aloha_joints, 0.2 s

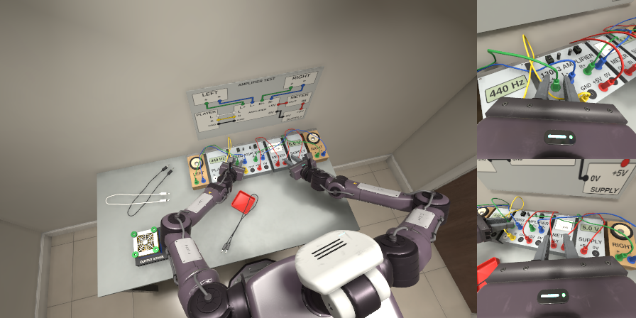R joints 40 61 -81 104 8 -29 -109, 573 -208 968, 81 22 -55, 26 -97 0, 27. L joints 58 19 -109 57 8 -11 -95, 666 16 873, 70 -45 -55, -54 -84 0, 27. Torso joints 873. Base. Camera 96 163 2067, 44 -12 -89, -25 -97 0
[1.017, 0.334, -1.898, 1.000, 0.139, -0.199, -1.661, 0.24, 0.693, 1.068, -1.412, 1.815, 0.144, -0.507, -1.895, 0.24, 0.873, 0.000, 0.000, 0.000]

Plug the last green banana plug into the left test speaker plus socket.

[1.020, 0.375, -1.905, 1.068, 0.153, -0.226, -1.671, 0.24, 0.716, 1.070, -1.405, 1.795, 0.060, -0.484, -1.882, 0.24, 0.873, 0.000, 0.000, 0.000]
